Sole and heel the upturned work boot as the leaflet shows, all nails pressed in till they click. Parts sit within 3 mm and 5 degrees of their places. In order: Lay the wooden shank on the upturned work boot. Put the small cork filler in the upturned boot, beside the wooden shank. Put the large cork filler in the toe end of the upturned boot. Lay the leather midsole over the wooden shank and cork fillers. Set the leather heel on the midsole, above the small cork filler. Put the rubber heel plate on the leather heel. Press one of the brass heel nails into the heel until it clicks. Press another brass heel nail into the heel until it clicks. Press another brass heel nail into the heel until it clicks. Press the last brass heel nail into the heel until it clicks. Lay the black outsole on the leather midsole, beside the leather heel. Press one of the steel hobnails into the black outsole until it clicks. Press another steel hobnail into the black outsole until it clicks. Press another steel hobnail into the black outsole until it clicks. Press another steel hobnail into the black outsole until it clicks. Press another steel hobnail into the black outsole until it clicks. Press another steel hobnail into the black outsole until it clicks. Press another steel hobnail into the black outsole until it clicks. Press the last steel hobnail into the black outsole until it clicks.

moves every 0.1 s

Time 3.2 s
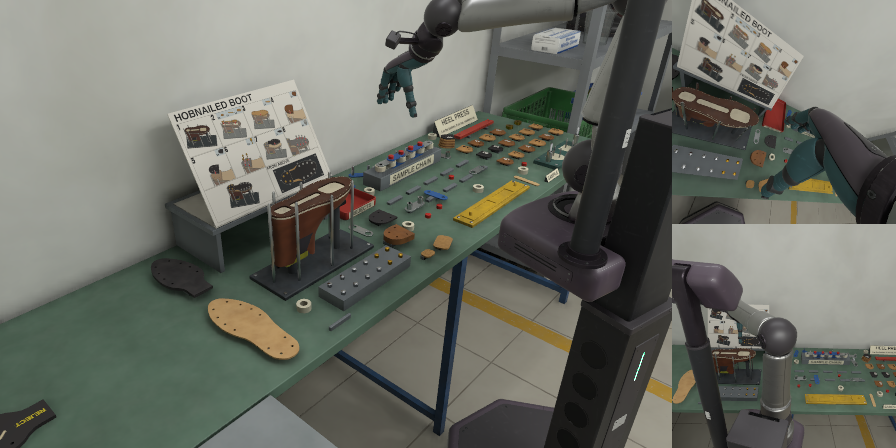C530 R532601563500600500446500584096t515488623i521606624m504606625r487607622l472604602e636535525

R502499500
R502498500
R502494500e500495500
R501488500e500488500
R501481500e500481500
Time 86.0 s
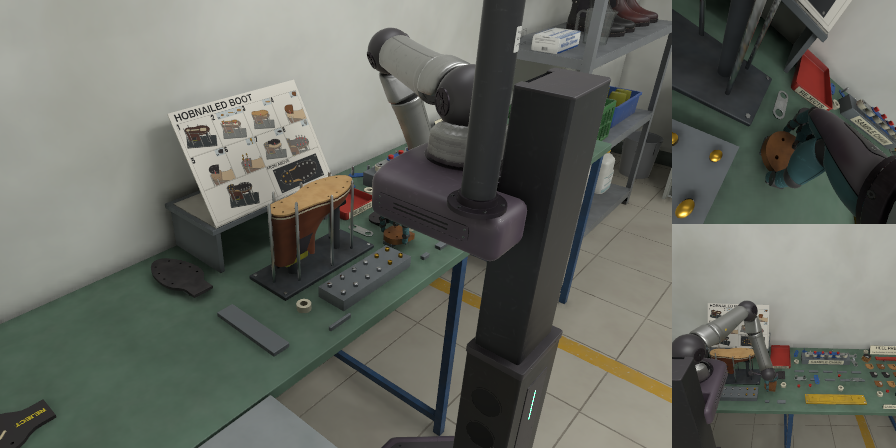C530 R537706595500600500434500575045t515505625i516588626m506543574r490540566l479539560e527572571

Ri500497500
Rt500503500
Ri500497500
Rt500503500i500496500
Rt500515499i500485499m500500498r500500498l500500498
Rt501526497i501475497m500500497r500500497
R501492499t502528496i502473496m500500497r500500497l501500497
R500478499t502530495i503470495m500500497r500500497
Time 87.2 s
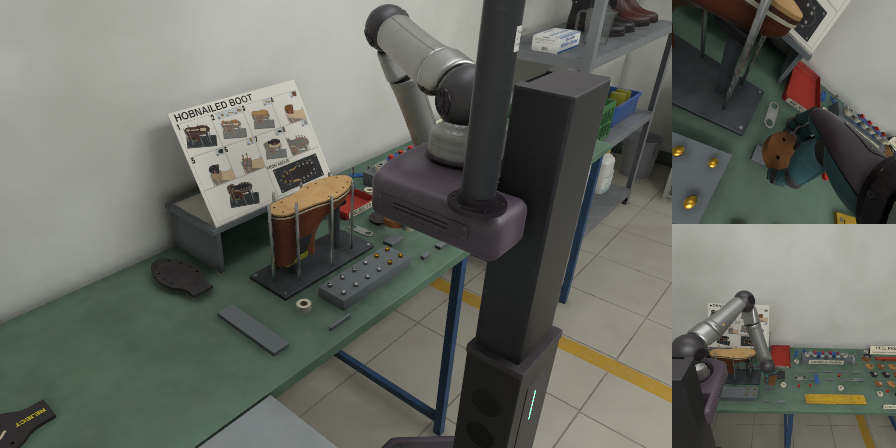C530 R536690595500600500433500575040t515509624i516585626m506543567r490540560l479540554e525557568

R486429490500498500500e491431473
R485429489m500500497r500501498l500501498e494430467
R483430488499498500500e497431462
R480432486499498500500
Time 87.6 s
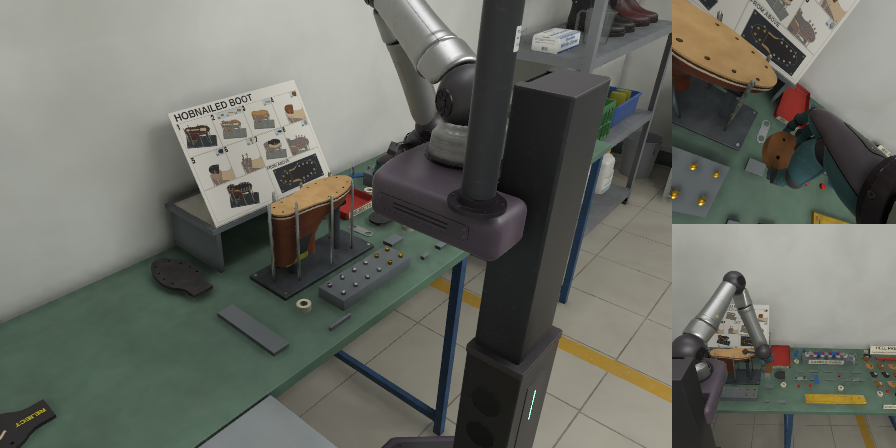C530 R531666591500600500432500573040t515509624i516585626m506543564r490541557l479541552e522534558

R473438482m500501499r499501499l500501499
R463447476500498500500
R453461469500498500500
R446475465500497500500
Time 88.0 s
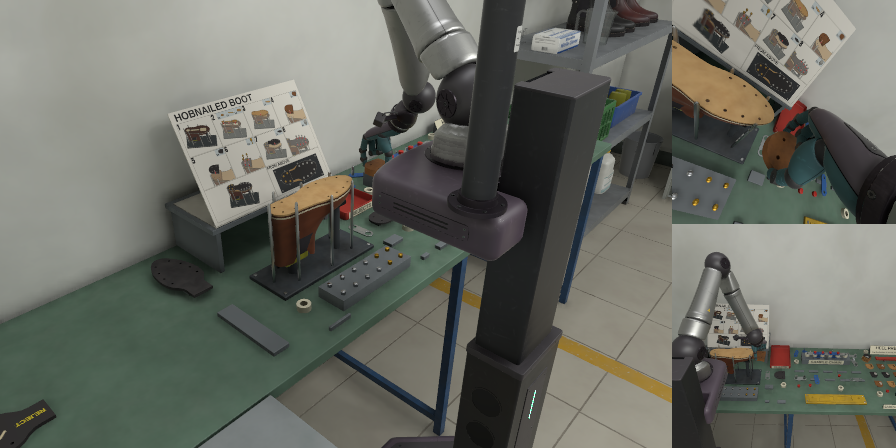C530 R520648584500600500430500572041t515509624i516585626m506544563r490542556l478542551e521515542

R442487462
R440495461500498500500e470491460
R439499460500498500500e467496460
R439499460500498500500e468498458
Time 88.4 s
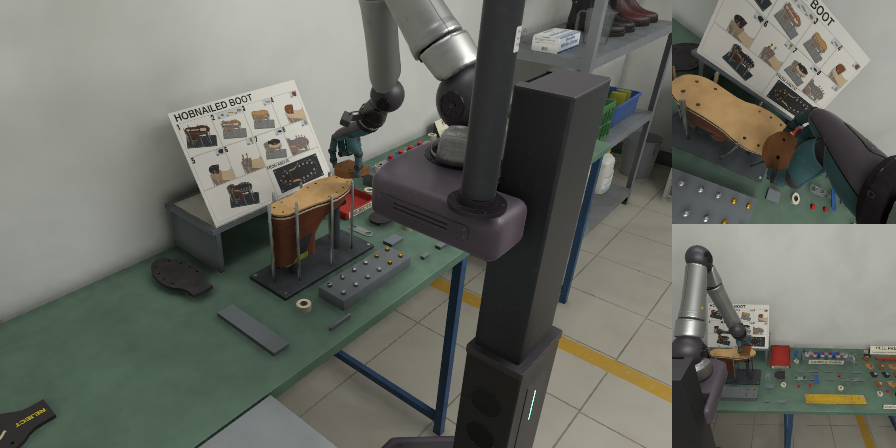C530 R500645572500600500429500570041t515509624i516585626m506544563r490542556l478542551e512510528

R439499461500498500500e470499458
R439499461500498501500e472501456
R440501461500498501500e472504456
R442505462500498500500e472509457
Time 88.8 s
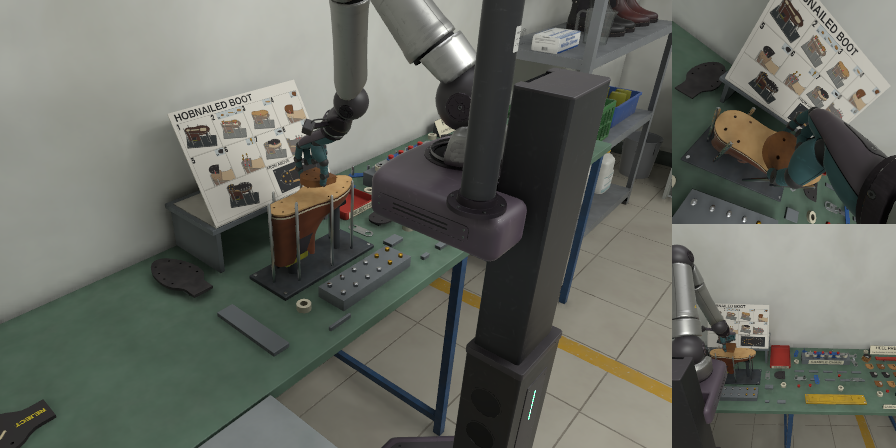C530 R480645558500600500427500568041t515509624i516585626m506544563r490542556l478542551e503510513

R448507466500498500500e474511462
R459508473e479511470
R474506483e485509480
R488503491e492505490
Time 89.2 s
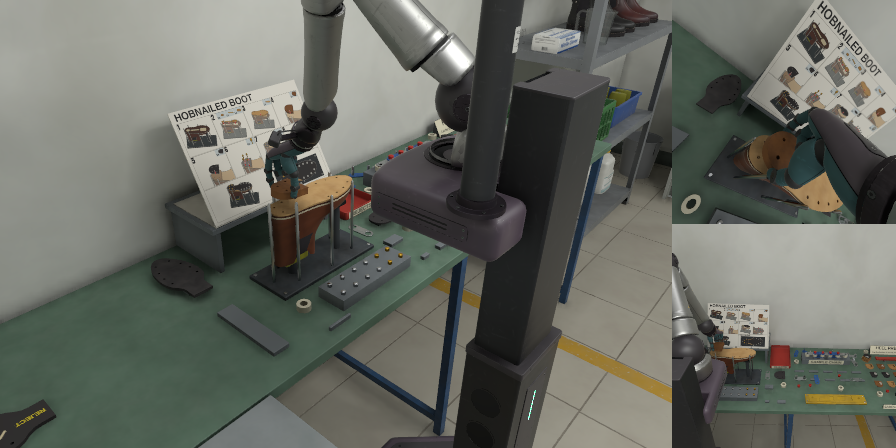C530 R465647548500600500426500567041t515509624i516585626m506544563r490542556l478542551e496514502

Re497502496
hold
hold
hold
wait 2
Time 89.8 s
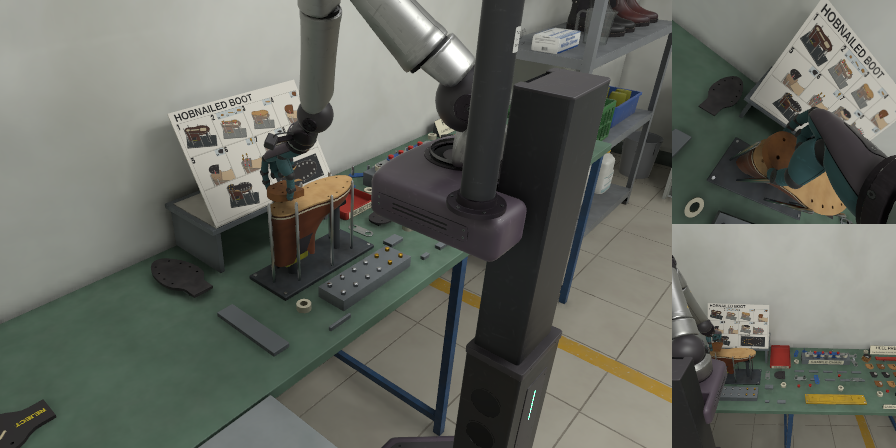C530 R464648547500600500426500567041t515509624i516585626m506544563r490542556l478542551e495514501

R502499501
R503499502
hold
hold
hold
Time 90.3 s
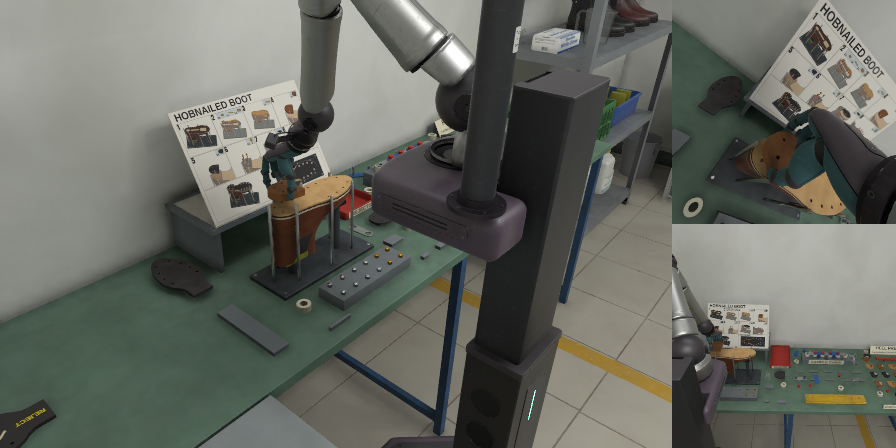C530 R464648548500600500426500567041t515509624i516585626m506544563r490542556l478542551e495514501

hold
R501503499
R500508498
R500513498
R500514499
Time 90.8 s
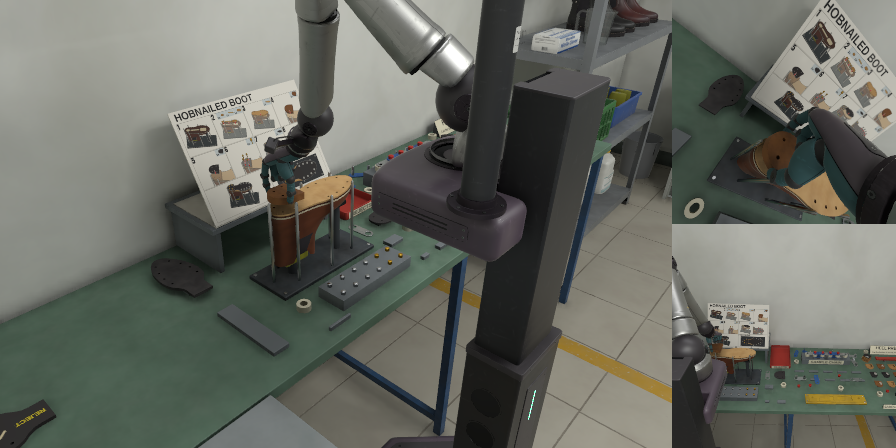C530 R464651547500600500426500567041t515509624i516585626m506544563r490542556l478542551e493516501

R501514500
R502513500
R502511500
R502507500
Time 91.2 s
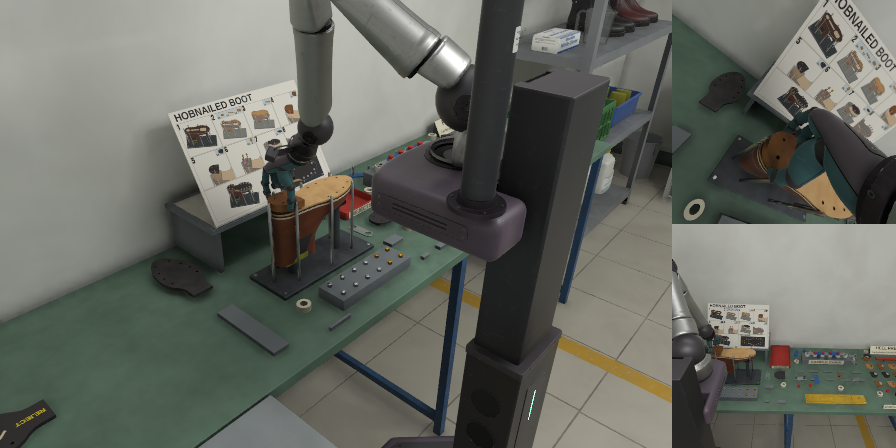C530 R464655547500600500426500567041t515509624i516585626m506544563r490542556l478542551e490520502

hold
R501501500
hold
hold
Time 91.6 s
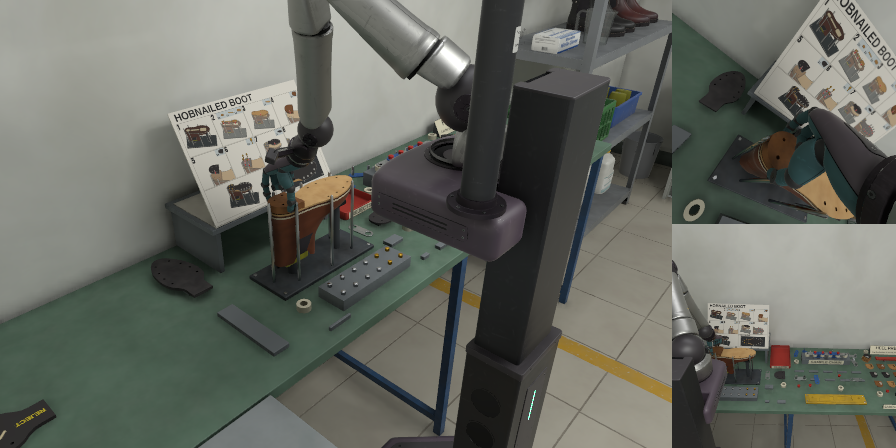C530 R463656547500600500426500567041t515509624i516585626m506544563r490542556l478542551e489521502

hold
R502499500t501522497i501477497r500501500
Rt500508500i500492500
Rt500499500i500501500r500499500
Rt500497500i500503500r500499500
Rt500496500i500505500
Rt500492500i500507500m500499505r500500503l500500503
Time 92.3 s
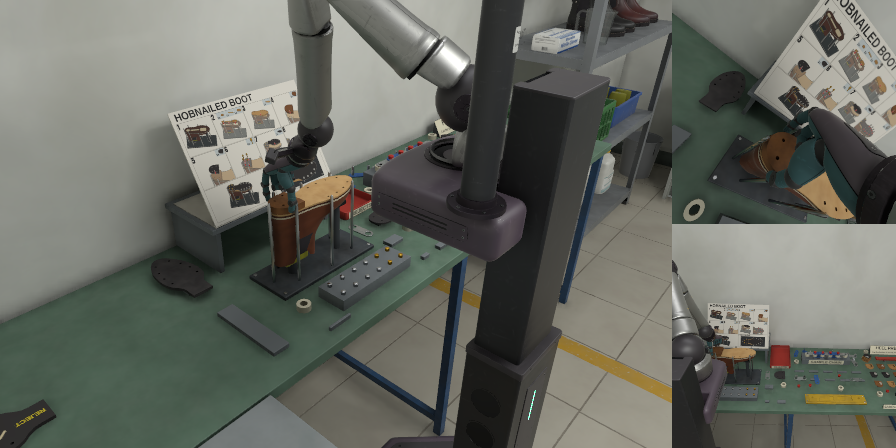C530 R464656547500600500426500567048t515504624i515590626m506544563r490542556l478542551e489521502

Rt500495500i500504500m500500506r500499504l500499503
Rm500500506r500499507l501498506
R502497500m500500506
R503486502m500500505r500500504l500500503
